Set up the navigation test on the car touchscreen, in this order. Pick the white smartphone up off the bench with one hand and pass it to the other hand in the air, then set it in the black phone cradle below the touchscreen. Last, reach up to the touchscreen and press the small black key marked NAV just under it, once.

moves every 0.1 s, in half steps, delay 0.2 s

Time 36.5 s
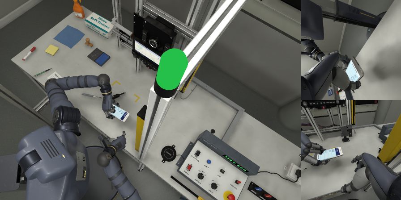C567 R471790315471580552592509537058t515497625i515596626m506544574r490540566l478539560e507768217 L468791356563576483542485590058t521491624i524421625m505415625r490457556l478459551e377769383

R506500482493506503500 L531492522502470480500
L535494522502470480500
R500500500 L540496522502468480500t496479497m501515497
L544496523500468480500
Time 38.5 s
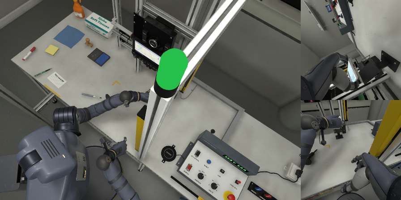C567 R473791309472582549594514530059t515496625i515597626m506544574r490540566l478539560e507768214 L534787387562530573424497565058t516490624i524421625m506413626r490457556l478459551e418806353

L514510514
hold
Lt497479497m500516497
hold
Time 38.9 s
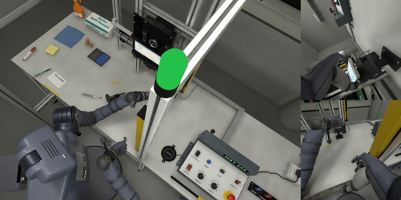C567 R473791309472582549594514530059t515496625i515597626m506544574r490540566l478539560e507768214 L539790392556530578419500558058t516490624i524421625m506413626r490457556l478459551e427808347

L501500502501498497500
L505506507504496494500
L509512511509494490500e504508472
L508514514511492489500e511510459
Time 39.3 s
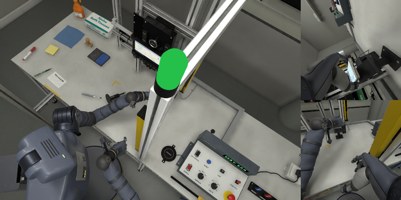C567 R473791309472582549594514530059t515496625i515597626m506544574r490540566l478539560e507768214 L539790393555528578418501557058t515490624i524421625m506413626r490457556l478459551e427808346

L508512514509492490500e516508454
L506512510507492491500e511506465
L506508508508494492500e506504478
L502504504t499480498i499504500
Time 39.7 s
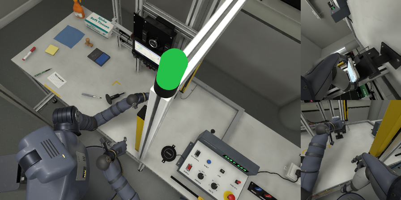C567 R473791309472582549594514530059t515496625i515597626m506544574r490540566l478539560e507768214 L541793396553519583415504553058t515490624i524421625m506413626r490457556l478459551e429810339

hold
L500498500499500498500
L500498500
hold
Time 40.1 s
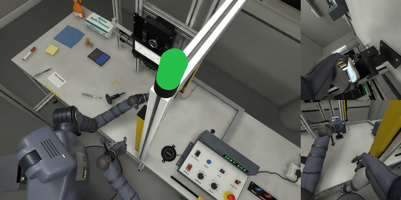C567 R473791309472582549594514530059t515496625i515597626m506544574r490540566l478539560e507768214 L541794397552516584414505552058t515490624i524421625m506413626r490457556l478459551e429810336

Lt500479497
Lt500481498i499503500m500512498
Lt500484499i499501500m500511499
L502502499503500501500t499486499m500510499
Lt499488499i500501500m500509499
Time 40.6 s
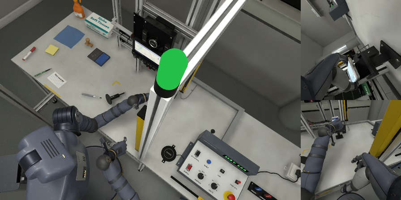C567 R473791309472582549594514530059t515496625i515597626m506544574r490540566l478539560e507768214 L541794397552516584414505551058t515490624i524421625m506413626r490457556l478459551e429810336

L502504499500500500500t499490500i500501500
L500504500i499500500m500508499
L501504502t499491500i499500500
L501506502
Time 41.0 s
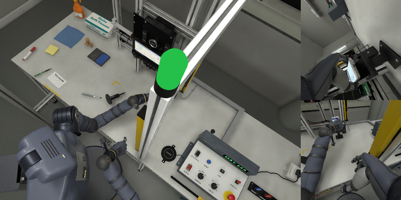C567 R473791309472582549594514530059t515496625i515597626m506544574r490540566l478539560e507768214 L542795397552515584414505551059t515491624i524420625m506413626r490457556l478459551e429810336

L503506501
Lm501508499
Lt500491500
Lm501508499
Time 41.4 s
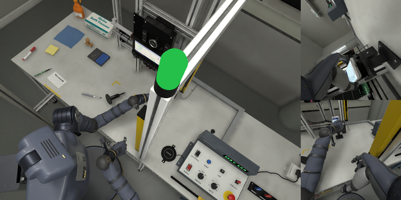C567 R473791309472582549594514530059t515496625i515597626m506544574r490540566l478539560e507768214 L542796397551515584414504551060t514491625i524419626m506413626r490457556l478459551e429810336

hold
Lm500509499
L501502502498500501500
L501504502496500500500
L501504502496500500500t501491499m500507499
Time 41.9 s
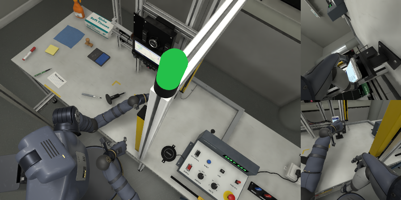C567 R473791309472582549594514530059t515496625i515597626m506544574r490540566l478539560e507768214 L542796397551515584414505551060t514492625i524419626m506414625r490457556l478459551e429810336

L503504503496500502500
L503504503496500502500
L503504503496500500500
L503504503496500500500
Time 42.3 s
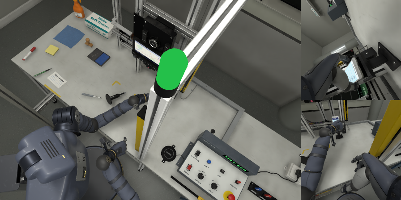C567 R473791309472582549594514530059t515496625i515597626m506544574r490540566l478539560e507768214 L543797398551518584414505551061t514492624i524419626m506414625r490457556l478459551e430810336

L502504504496502500500
L502504504496502502500
L501502502496500502500
L503500501
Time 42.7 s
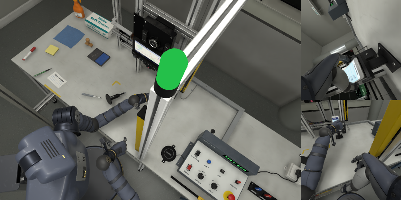C567 R473791309472582549594514530059t515496625i515597626m506544574r490540566l478539560e507768214 L543797398552520583415507552061t514492624i524418626m505414625r490457556l478459551e431810337

hold
hold
L501502502502500499500
L503504503507498495500
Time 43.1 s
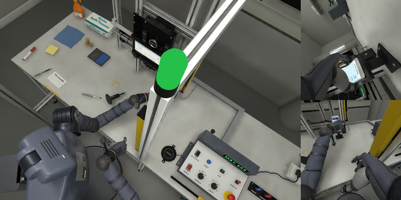C567 R473791309472582549594514530059t515496625i515597626m506544574r490540566l478539560e507768214 L543798398551521583414507551062t514492624i524418626m505414625r490457556l478459551e431810337

L503506503511498491500
hold
L500504500504500498500
L500506500
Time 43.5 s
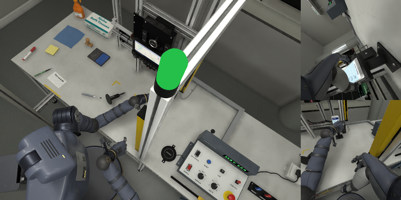C567 R473791309472582549594514530059t515496625i515597626m506544574r490540566l478539560e507768214 L544798399551516585414508550062t514492624i524417626m505414625r490457556l478459551e431810336

L499508498
L498506496t503490500
L499506498
L500504500
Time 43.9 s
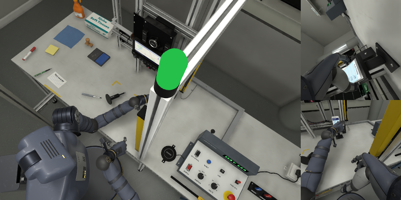C567 R473791309472582549594514530059t515496625i515597626m506544574r490540566l478539560e507768214 L543799398551514585414507550062t514492624i524417626m505414625r490457556l478459551e430810336

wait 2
Lt501495500i500502500m501503500
Lt501500500i501500500m500501500
Lt500502500i500498500m500499500
Lt500503500i500497500m500497500
Lt500503500i499496500m500496500
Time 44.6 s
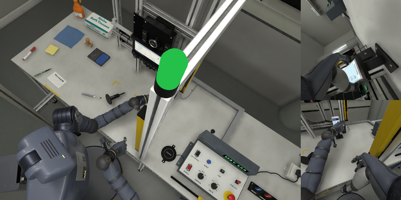C567 R473791309472582549594514530059t515496625i515597626m506544574r490540566l478539560e507768214 L543800398551513585414508550063t514494624i524417626m505414625r490457556l478459551e429810335

Lt500507500i500491500m500492500r500501502l500501501
Lt501508500i500489500m500492500r500500504l500502505
Lr500501504l500501504
Lm501498500
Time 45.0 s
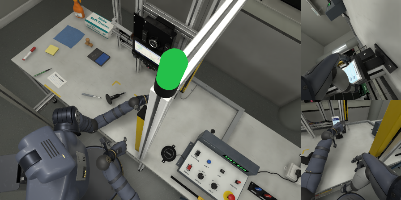C567 R473791309472582549594514530059t515496625i515597626m506544574r490540566l478539560e507768214 L543800398551514585414508551077t514499624i524409626m505407625r490457557l478459552e429810336

Lr500503504l501501504
L497498497r500502505l501501504
L494494490
L489492483l500500502
